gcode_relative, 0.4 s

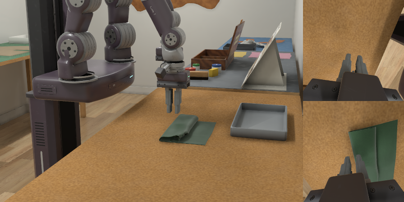R 389 -184 56, 0 0 -100, 100 -1 0, 16. L 297 97 92, -1 0 -100, -100 1 1, 15. Base. Camera 719 -1432 413, -30 92 -25, 95 31 -1

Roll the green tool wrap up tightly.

T1 G91 G1 X-2.5 Y-0.3 Z-17.5
